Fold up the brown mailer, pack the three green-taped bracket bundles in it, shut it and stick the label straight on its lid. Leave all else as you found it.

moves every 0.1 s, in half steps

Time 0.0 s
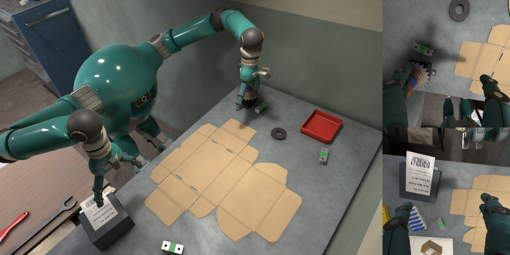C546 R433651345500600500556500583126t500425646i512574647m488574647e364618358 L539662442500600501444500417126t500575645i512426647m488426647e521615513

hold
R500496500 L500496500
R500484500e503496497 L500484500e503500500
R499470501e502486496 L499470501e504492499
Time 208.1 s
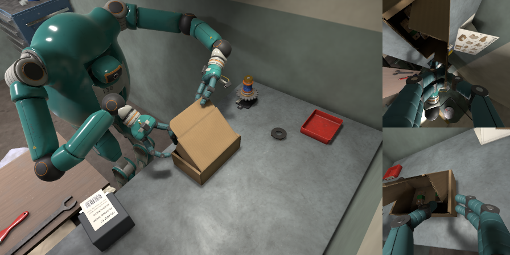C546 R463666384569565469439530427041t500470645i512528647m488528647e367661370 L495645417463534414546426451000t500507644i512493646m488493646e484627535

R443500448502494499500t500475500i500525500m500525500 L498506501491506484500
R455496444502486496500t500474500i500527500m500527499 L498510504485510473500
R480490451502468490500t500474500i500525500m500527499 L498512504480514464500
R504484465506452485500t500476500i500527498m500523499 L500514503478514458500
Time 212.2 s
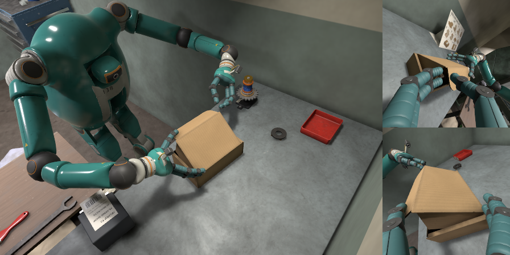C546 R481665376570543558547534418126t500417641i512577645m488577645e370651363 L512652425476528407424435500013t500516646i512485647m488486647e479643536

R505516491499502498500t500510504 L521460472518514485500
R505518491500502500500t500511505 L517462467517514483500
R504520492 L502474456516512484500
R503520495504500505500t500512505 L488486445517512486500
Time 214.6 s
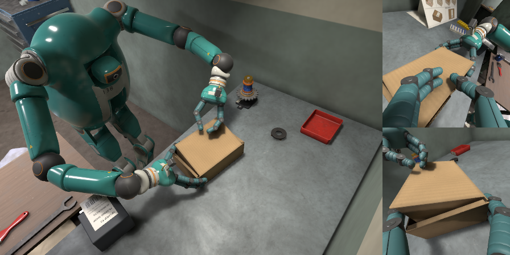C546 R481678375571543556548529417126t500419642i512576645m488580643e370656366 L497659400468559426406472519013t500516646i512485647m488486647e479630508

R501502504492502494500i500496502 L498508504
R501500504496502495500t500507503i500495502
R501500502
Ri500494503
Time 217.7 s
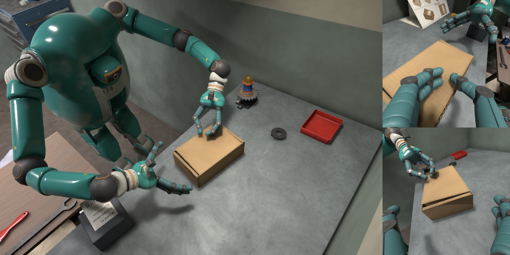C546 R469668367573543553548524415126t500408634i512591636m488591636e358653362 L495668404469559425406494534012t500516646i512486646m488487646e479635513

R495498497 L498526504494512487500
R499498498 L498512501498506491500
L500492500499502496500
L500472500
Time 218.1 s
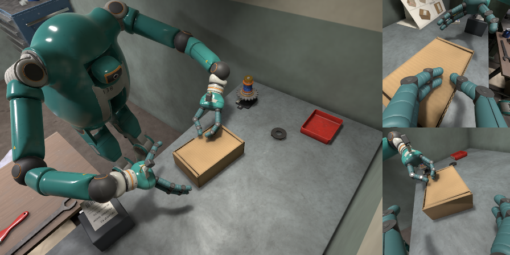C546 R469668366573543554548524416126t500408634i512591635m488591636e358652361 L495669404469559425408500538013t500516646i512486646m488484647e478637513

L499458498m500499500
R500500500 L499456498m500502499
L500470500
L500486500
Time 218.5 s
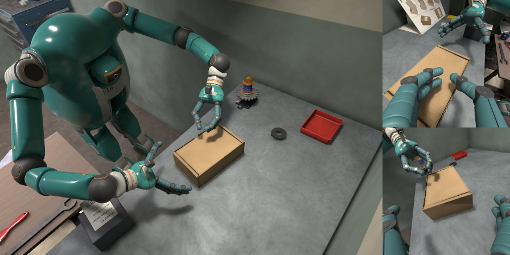C546 R469668366573543554548524416126t500408634i512591635m488591636e358652361 L495661404469559425408500539013t500516646i512486646m488485647e480633514

L500498500m500501500
hold
hold
R495486504t500507505i500494505m500494505 L505492503t500506500i500493500m500494500
R491470508t500513508i500488508m500488508 L508484506t500511500i500489500m500489500
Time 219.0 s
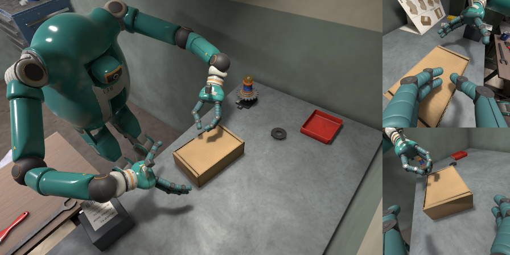C546 R469667367573543554548524416126t500409635i512590636m488590636e358652361 L496660404469559425408500538015t500517646i512485646m488485647e480632514

R486460509t500513508i500487508m500488508 L508482506
R485460510t500511507i500487507m500487507 L504488505m500494500
R490472506t500508504i500489504m500488504
R497488503t500508503i500490503m500489503 L500498500
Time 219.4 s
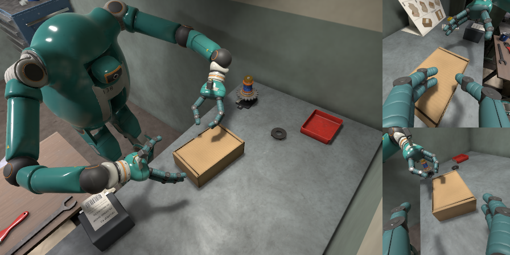C546 R466659369573543553548524415126t500424644i512575645m488574646e354649359 L497657405469559425408500538034t500526646i512476646m488475647e481631514

R500496500t500507501i500489501m500489501
R500498500t500505500i500487500m500487500
Rt500505500i500488500m500488500
Rt500510500i500488500m500488500
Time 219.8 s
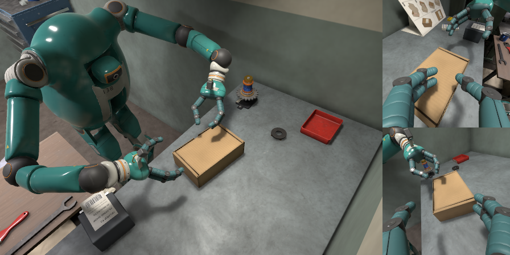C546 R466658369573543554548524416112t500431646i512561646m488560647e354649359 L497657405469559425408500538034t500526646i512476646m488475647e481631514

Rt500510500i500487500m500488500
R501500502t500509499i500488500m500488500 L501500502
R504500505t500508499i500488500m500488500 L502500506 B500500498
R506500508500498500500t500508500i500488500m500488500 L503500510500498500500 B501500495
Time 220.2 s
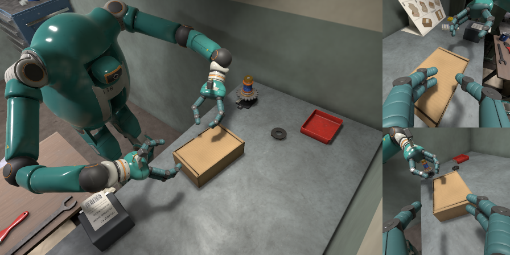C546 R466658369573543553548524416083t500444645i512545646m488544647e354649359 L497657405469559425408500539034t500526646i512476646m488475647e481631515

R509500511500496500500t500509500i500488500m500488500 L506502513 B502500493
R513502512500496500500t500510500i500488500m500488500 L507502518500496500500 B502500491
R516502515500496500500t500511500i500488500m500488500 L508500522500496500500 B502500489
R516498521500494500500t500510500i500488500m500488500 L510498526500496500500 B502500487
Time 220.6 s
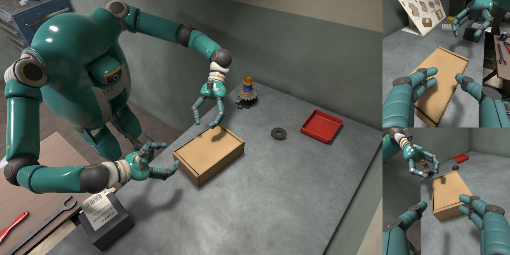C546 R467659369573543554548524416057t500456645i512530647m488530647e355649359 L497658405469559425408500539034t500526646i512476646m488475647e483632516

R518498524500494500500t500512500i500495500m500495500 L512500529500494500500 B503500486
R522502524500494500500t500512500i500495500m500495500 L513502532500492500500 B503500484
R525500526500492500500t500512500 L514500536500492500500 B504500482
R525500529500492500500t500509500i500499500m500499500 L515500539500492500500 B504500480
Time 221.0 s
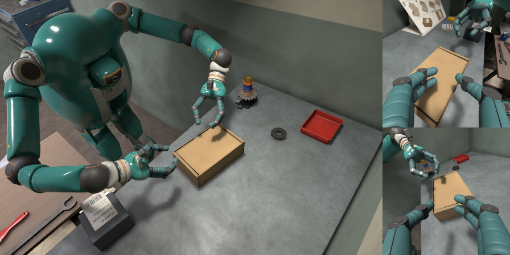C546 R467658369573543554548524416038t500468646i512523647m488523647e356649360 L497658406469559425408500538034t500526646i512476646m488475647e487632518

R527500533500492500500t500507498i500493498m500493498 L517498540500492500500 B504500480
R527500535500492500500t500503500i500499500m500499500 L516502544501492501500 B504500479
R528498535500492500500t500505499i500496499m500496499 L515500545500492500500 B504500478
R528500534500490500500t500513497i500492498m500492498 L516500545500492500500e506494552 B504500477
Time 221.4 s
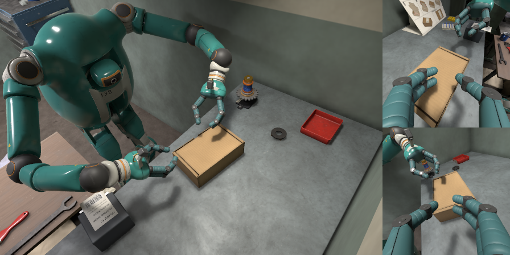C546 R467658369573542554548524416025t500477645i512520646m488519646e356650362 L497658406469559425408500538034t500526646i512476646m488475647e492633519

R530500535500490500500t500501500i500499500m500499500 L518500546499490501500 B505500476
R532500536500490500500i500504501m500504501 L518502547500490500500 B505500476
R530502536500492500500t500494502i500506502 L518500547500492500500 B505500476
R530500537498490499500 L517498547500492500500 B504500477
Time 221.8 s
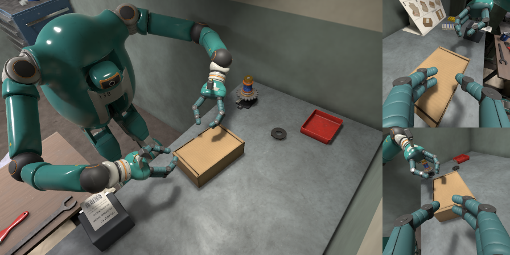C546 R467658369573542554548524416024t500479645i512520646m488519646e356650363 L497657406469559425408500538034t500526646i512476646m488475647e498632521

R529500535500490500500 L516500545500490500500 B504500477
R528498536500492500500 L517500545500490500500 B504500478
R528500533500492500500 L517502542500492500500 B504500478
R527500531500492500500 L516500540500492500500 B504500479
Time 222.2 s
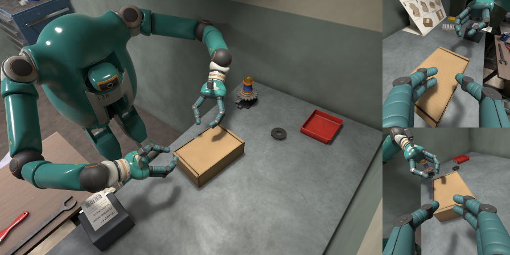C546 R467658369573542554548524416026t500478645i512521647m488520646e357649365 L497658406469559425408500538034t500526646i512476646m488475647e502631522

R524500528500492500500 L513500538500492500500 B504500481
R521498526500492500500 L513500535500494500500 B504501483
R520500524499494502500 L513500532499494502500 B503501484
R520502524499494502500 L512500531500494500500 B503500485
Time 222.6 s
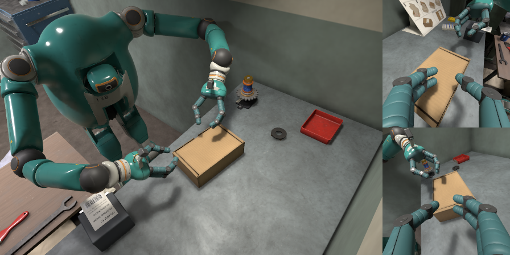C546 R467658369573543554548524416026t500478645i512521647m488520646e358648366 L497657406469559425408500538034t500526646i512476646m488475647e505629523

R516500521 L508500526500496500500 B503500487
R512500516501496498500 L508498518500496500500 B502500489
R511500513500496500500 L506502517 B502500491
R510498510 L506500515500498500500 B501500493
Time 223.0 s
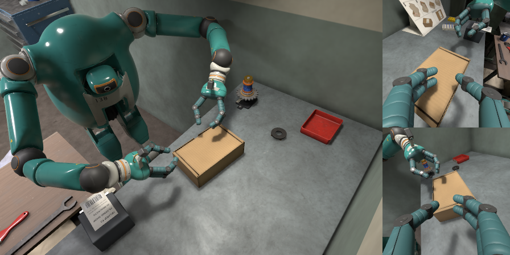C546 R467658369573543554548524416026t500478645i512521647m488520646e358648366 L497657406469559425408500539034t500526646i512476646m488475647e507628523

R506500506500498500500 L504500509 B501500495
R503502504
L499500502500498500500
L500500500
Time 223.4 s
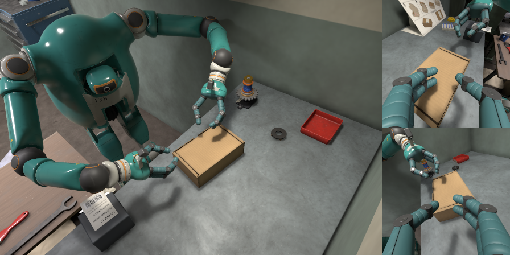C546 R467659369573543554548524416026t500478645i512521647m488520646e358648367 L497657405469559425408500538034t500526646i512476646m488475647e508628523

hold
hold
hold
R472498494510508503500 L511500501509490505500
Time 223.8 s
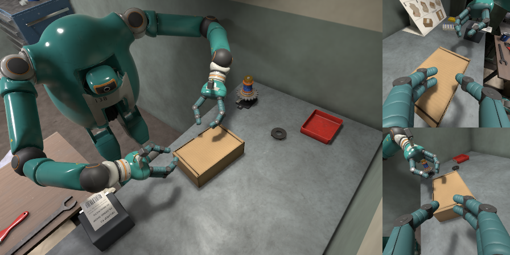C546 R466658369573542554548525416026t500478645i512521647m488520646e358648367 L497658406470559425407499537034t500526646i512476646m488475647e508628523

R441496487520518506500 L521498502518480512500
R411496480530526507500 L529496502526470519500
R392494477538530509500 L536496501533462522500
R384494475542532511500 L539498503538460522500
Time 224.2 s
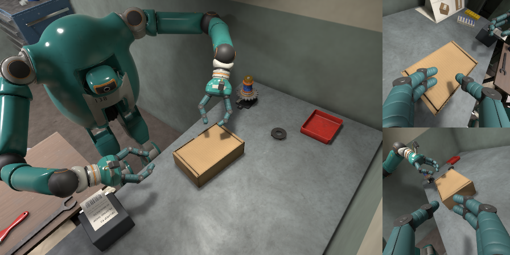C546 R446657364581535547528547416026t500478645i512521647m488520646e337653367 L505657406478571433403480512034t500526646i512476646m488475647e509622520

R384492475542534511500 L541496504538460522500
R383494476540534510500 L542498502537460524500
R385498477540532510500 L540498501537458524500
R385506477542532511500 L540498501537458524500
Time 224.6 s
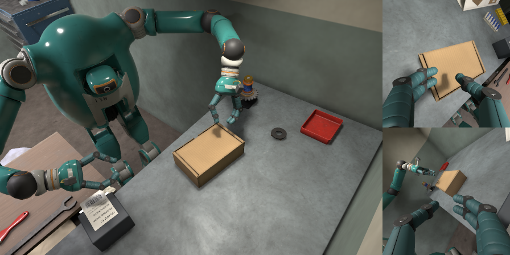C546 R421656359589530534502572431026t500478645i512521647m488520646e309654373 L514657407482584449410465474034t500526646i512476646m488475647e510616511

R386514480542532511500 L540496501536460522500
R385518482540534510500 L538498502534464521500
R387522483540534510500 L531498501529470518500
R392526481542534511500 L520500501518480512500
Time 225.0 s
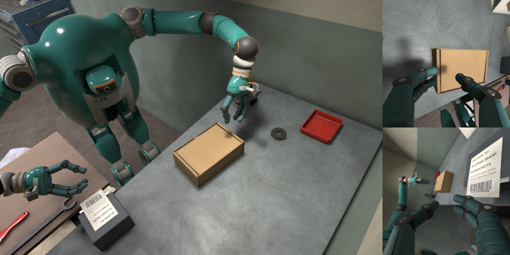C546 R396660355594529519481589458026t500478645i512521647m488520646e284649386 L521657408480591465426462445034t500526646i512476646m488475647e510612499

R406530477542532511500 L509500500509490505500
R446546469540532510500 L504500500
R487560461537532511500
R511558463529524509500
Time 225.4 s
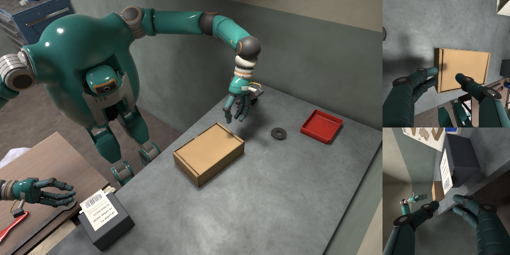C546 R386670347594533505468594491026t500478645i512521647m488520646e275646394 L522657408480592466428463442034t500526646i512476646m488475647e509612497

R517542473520516506500
R512524486510510503500
hold
hold
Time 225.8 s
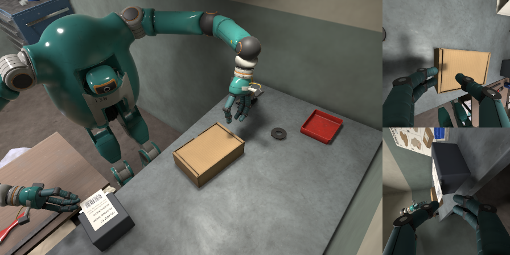C546 R388674344594534501466594499026t500478645i512521647m488520646e277647392 L522657408480592466427463442034t500526646i512476646m488475647e509612497

hold
hold
R513500500
R528500503
R538498505
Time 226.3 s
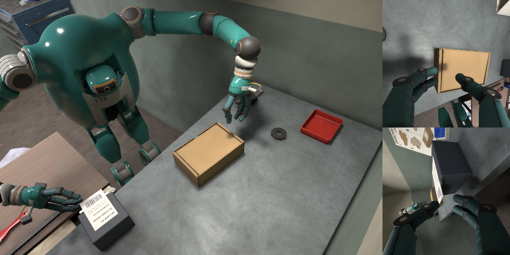C546 R390675345594534501466594499026t500478645i512521647m488520646e279647391 L522657408480592466427463442034t500526646i512476646m488475647e509612497

R541498504
R539498503
R533498502
R525498500502500501500
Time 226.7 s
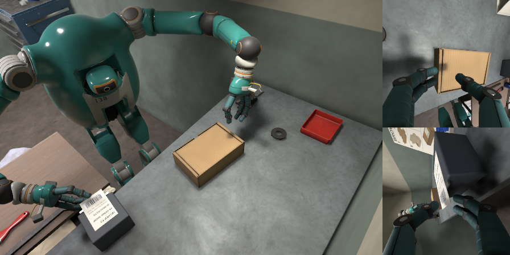C546 R399674345594534501466594499026t500478645i512521647m488520646e283647386 L522657408480592466427463442034t500526646i512476646m488475647e509612497

R513500500t500504500i500496500m500497500
R506500501i500495500m500496500
Rt500505500i500495500m500496500
Rt500504500i500495500m500496500
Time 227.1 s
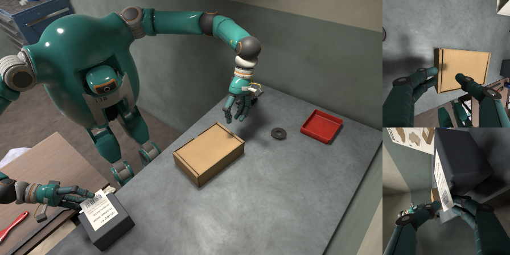C546 R401674345594534502466594500020t500481645i512517647m488518646e284647384 L522657408480592466427463442034t500526646i512476646m488475647e509612497

Rt500504500i500495500m500496500
Rt500504500i500495500m500496500
Rt500504500i500494500m500496500
Rt500504500i500494500m500496500
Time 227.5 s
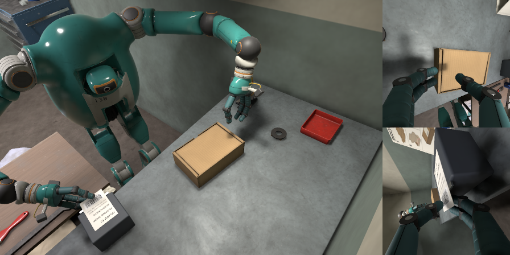C546 R401674345594534502466594500008t500487645i512511647m488513646e284647384 L522657408480592466427463442034t500526646i512476646m488475647e509612497

Rt500504500i500494500m500496500
Rt500504500i500495499m500496500
Rt500504500m500495500
Rt500502500i500499499m500495500
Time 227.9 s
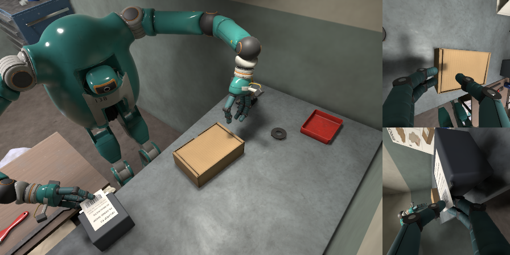C546 R401674345594534502466594500000t500491646i512507647m488508646e284647385 L522657408480592466427463442034t500526646i512476646m488475647e509612497

Ri500497499m500500499
Rt500504498i500495498m500498499
Rt500507496i500492497m500496497
Rt500508496m500495498
